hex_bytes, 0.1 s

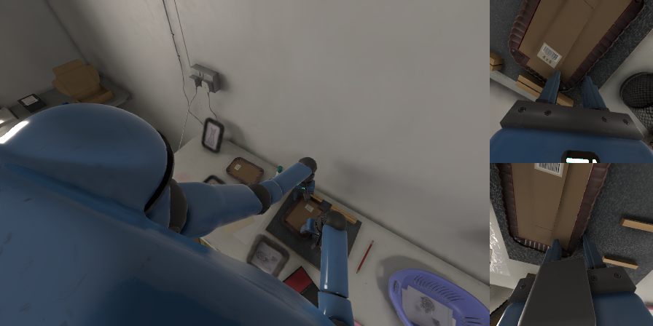R 285 861 237, -11 99 12, 95 13 -28, 44. L 280 860 401, 9 98 -20, -95 14 27, 43. Base. Camera 1746, 0 81 58, 100 0 0

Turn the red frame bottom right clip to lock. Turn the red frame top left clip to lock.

7FE8147FB7E8808823A2E80480780180881B82AA64800800800
